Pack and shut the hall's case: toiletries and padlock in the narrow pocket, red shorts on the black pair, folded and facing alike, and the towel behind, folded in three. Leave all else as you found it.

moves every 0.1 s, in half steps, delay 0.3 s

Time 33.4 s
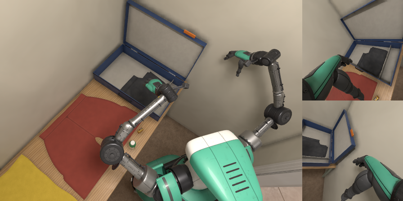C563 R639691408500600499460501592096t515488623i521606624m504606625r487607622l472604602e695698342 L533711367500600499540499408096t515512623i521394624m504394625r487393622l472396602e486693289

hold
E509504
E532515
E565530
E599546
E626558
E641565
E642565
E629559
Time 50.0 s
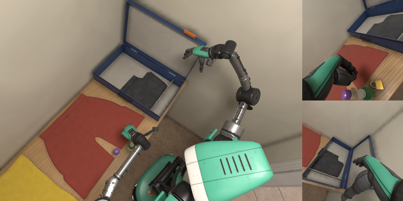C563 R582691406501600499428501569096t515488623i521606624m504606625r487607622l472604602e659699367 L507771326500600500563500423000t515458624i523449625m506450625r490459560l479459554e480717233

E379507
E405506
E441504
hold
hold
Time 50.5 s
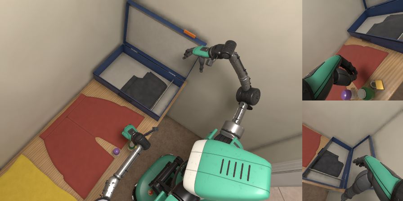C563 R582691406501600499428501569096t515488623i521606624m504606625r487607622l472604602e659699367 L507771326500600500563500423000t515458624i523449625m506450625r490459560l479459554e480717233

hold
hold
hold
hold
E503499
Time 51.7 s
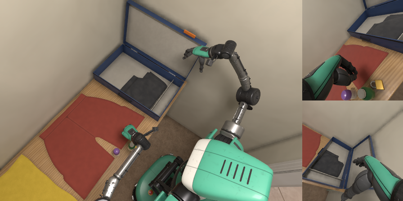C563 R582691406501600499428501569096t515488623i521606624m504606625r487607622l472604602e659699367 L507771326500600500563500423000t515458624i523449625m506450625r490459560l479459554e480717233

E637441
E613451
E579466
hold
hold
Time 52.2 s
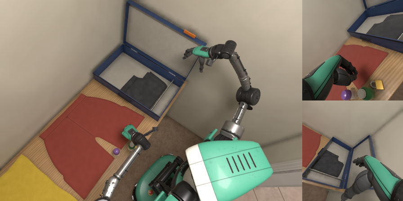C563 R582691406501600499428501569096t515488623i521606624m504606625r487607622l472604602e659699367 L507771326500600500563500423000t515458624i523449625m506450625r490459560l479459554e480717233

hold
hold
hold
hold
hold
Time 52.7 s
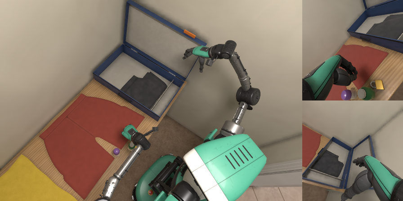C563 R582691406501600499428501569096t515488623i521606624m504606625r487607622l472604602e659699367 L507771326500600500563500423000t515458624i523449625m506450625r490459560l479459554e480717233

hold
Ri501500500r500494501l500499500
Ri502500500m501500500r500467498l501482507
Rm502500500r502438474l505451500
Ri502500500m502500500r502444453l507437475
Rr503468452l505456455
Rl503484459
Rr500499491l500499480
Rr501500497l501500493
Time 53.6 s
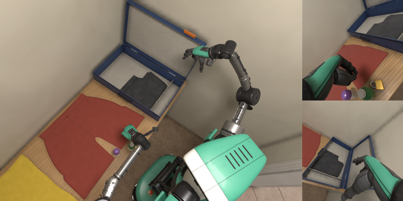C563 R582691406501600499428501569096t515488623i523605624m506606625r489547598l476555602e659699367 L507771326500600500563500423000t515458624i523449625m506450625r490459560l479459554e480717233

R497506496t500505501i500492501m500495500r500501495 L496492503
R490518488500498500500t500510501i500486501m500489500r500501496 L487474507
R482532482t500511501i500486501m500488500 L477452513500498500500
R476542476500496500500t500513500i500490500m500488500 L467434519
R474552473500496500500t500505500i500496500m500495500 L463422523500498500500
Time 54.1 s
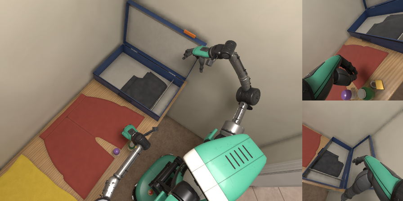C563 R582692405501600499428501569096t515489623i524603625m506605625r490539569l479538561e659699367 L507771327500600500563500423000t515458624i523449625m506450625r490459560l479459554e480717233

R469560468500496500500t500506500i500497500m500495500 L459414526500498500500e507466508
R465568464499496502500t500504500i500499500m500498500r500500499l500501499 L457410527500498500500e510462512
R460574459499494502500t500510500i500496500m500496500r500500498l500501498 L455408526
R458580455500494500500t500501500i500501500m500499500r500500499l500501500 L456410524500498500500
R454584454500494500500i500501500m500498500 L455410526
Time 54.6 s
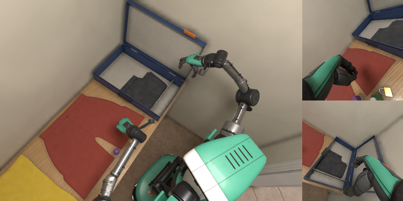C563 R576703399501600500426501567072t515503624i524588626m506591625r490540567l479539560e662704368 L498754332500600500565500424000t515458624i523449625m506450625r490459560l479459554e481711234

R452586450499494502500r500500501l500500501 L457410527502496501500
R450586449499492502500 L457410527
R445578446500492500500e483496507 L459414526e518464530
R438566441500492500500e468482510 L461424523499498502500
R431556437502492501500e457476514 L468436517
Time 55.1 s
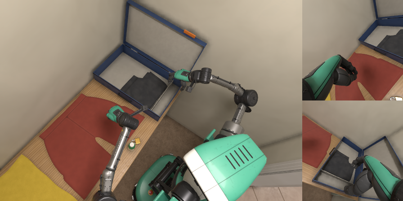C563 R565724388501600500422500563066t515507624i524588626m506587625r490540566l479540560e663709369 L487731338501600500566500425000t515458624i523449625m506450625r490459560l479459554e484704239

R429554433499492502500e442476515 L475450514502498501500
R427552433499490502500e432474514 L484466510502498501500
R427550433499490502500e426476513
R426550434500492500500e418476511
R426550434500492500500e410480507
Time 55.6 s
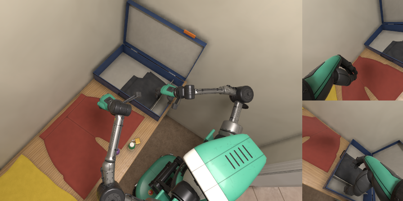C563 R549742372501600500418500557066t515506624i524588626m506587625r490540566l478539560e653705372 L478712344500600500567500426000t515458624i523449625m506450625r490459560l479459554e489696247

R424552433499492502500e404486502 L498500499
R424550433501492503500e404490497
R427548433501492503500e404496493
R429544429499492502500e402498485
R429538424499492502500e401498478
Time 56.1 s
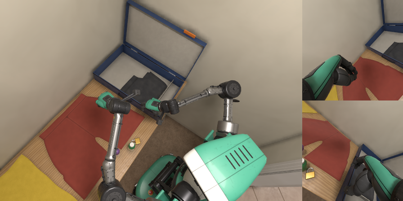C563 R530755355501600500414501550066t515506624i524588626m506587625r490540566l478539560e631699374 L477711345500600500567500426000t515458624i523449625m506450625r490459560l479459554e490695248

R431534421502494501500
R433530417502496501500
R436528419499496502500
R441526424499494502500e418512457
R444524430e427510455
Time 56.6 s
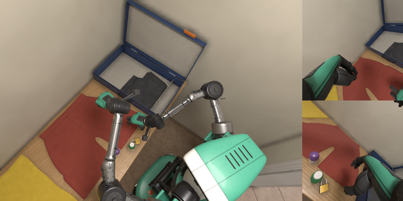C563 R512767336501600500410501544066t515506624i524588626m506587625r490540566l478539560e605699370 L477710345500600500567500426000t515458624i523449625m506450625r490459560l479459554e490695248

R449522437501496503500e435510455
R454518445
R461518450500496500500
R467514456
R472512463499498502500
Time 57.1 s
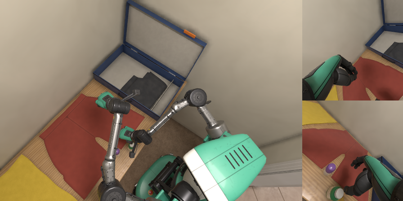C563 R497774317501600500409500541066t515506624i524588626m506587625r490540566l478539560e584702359 L477711345500600500567500426000t515458624i523449625m506450625r490459560l479459554e490695248

R477510470
R483508477
R492504489500498500500
hold
hold
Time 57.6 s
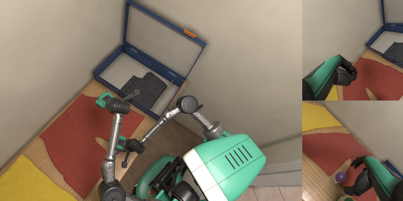C563 R488778306500600500408500539066t515506624i524588626m506587625r490540566l478539560e574706350 L477711345500600500567500426000t515458624i523449625m506450625r490459560l479459554e490695248

hold
R500514500
R498532499e494506495
R499546497e491518495
R500550500e494534503
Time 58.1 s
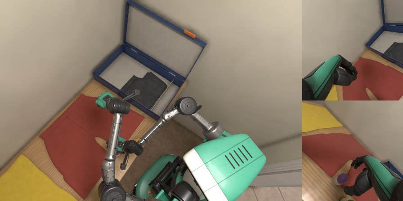C563 R487778305500600500408501538066t515506624i524588626m506587625r490540566l478539560e573707349 L477711345500600500567500426000t515458624i523449625m506450625r490459560l479459554e490695248

R500554500e494552508
R502554501e495548506
R500546500e497544505
R500534500e501542507
R500518500e500530504
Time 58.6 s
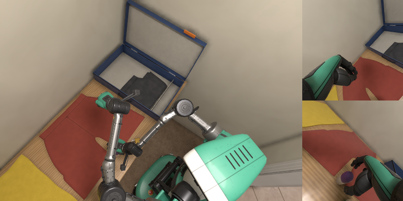C563 R487789304501600500408501538066t515506624i524588626m506587625r490540566l478539560e571714349 L477711345500600500567500426000t515458624i523449625m506450625r490459560l479459554e490695248

hold
R500500500
hold
Rt500503500i500498500m500497500
Rt500505500i500496500m500495500
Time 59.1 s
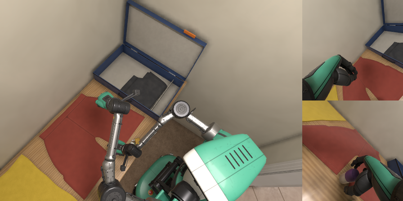C563 R487797304500600500408501538066t515506624i524588626m506587625r490540566l478539560e571722350 L477711345500600500567500426000t515458624i523449625m506450625r490459560l479459554e490695248

Rt500505500
Rt500505500i500496500m500495500
Rt500504500i500496500m500495500
Rt500504500i500495500m500495500
Rt500504500i500495500m500495500
Rt500504500i500495500m500495500
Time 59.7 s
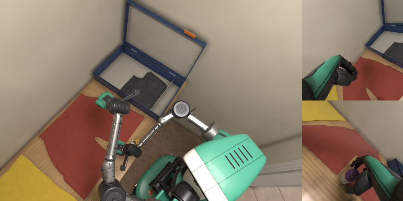C563 R487797304500600500408500538057t515511624i524584626m506582625r490540566l478539560e571722350 L477711345500600500567500426000t515458624i523449625m506450625r490459560l479459554e490695248

Rt500504500i500495500m500495500
Rt500504500i500494500m500495500
Rt500504500i500494500m500495500
Rt500504500i500494500m500495500
Rt500499500i500494500m501500500
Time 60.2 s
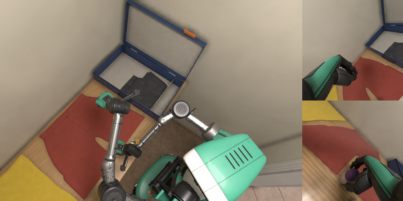C563 R487797304500600500408500538043t515517624i524576626m506574625r490540566l478539560e571722350 L477711345500600500567500426000t515458624i523449625m506450625r490459560l479459554e490695248

Ri500496500
Rt500511498i499495499m500494498r500500499l501500499
Rt501523495i499492497m499489496r500500497l501500497
Rt501520496i499493498m499491497
Rt502520496i499492498m500491497r500500497
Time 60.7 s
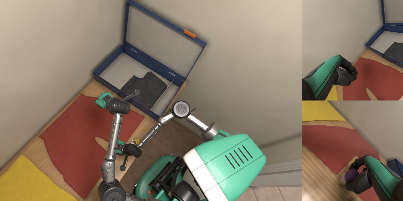C563 R487797304500600500408500538038t515517625i524569626m507571626r490540566l478539560e571722350 L477711345500600500567500426000t515458624i523449625m506450625r490459560l479459554e490695248

Rt502520496i499491498m500490497r500500497l501500498
Rt502521495l501500498
Rr500500497l500500498
R500498500t501522494i498490497m500489496r500500497l500500498
R499488502i498489497l500500498
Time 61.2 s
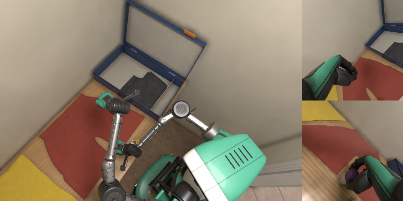C563 R487797304500600500408501538034t515520624i524569625m506570625r490540562l479540556e571722350 L477711345500600500567500426000t515458624i523449625m506450625r490459560l479459554e490695248

R501480503t502523494r500501497l500501498
R500472504m500488496l500501498
R501470503t502524494
R501472503t502527492i498487496m500487495r500501499l500501499
R501478503t502528492m499486495l500501499
Rr499502499
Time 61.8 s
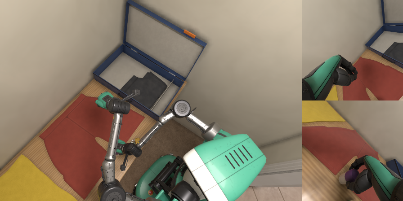C563 R487794305500600500408500538034t515521624i524569625m506570625r490540557l478541552e571721351 L477711345500600500567500426000t515458624i523449625m506450625r490459560l479459554e490695248

hold
R500498500
hold
hold
hold
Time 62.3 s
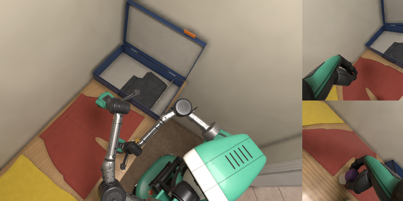C563 R487790306500600500408501538033t515521624i524568625m505570625r490542556l478542551e572719352 L477711345500600500567500426000t515458624i523449625m506450625r490459560l479459554e490695248

R500486504502502501500
R501470507502504501500
R502458510500504500500
R501452512500506500500e511472506
R502446514500506500500e508468502
R502442517500508500500
R507444522500508500500
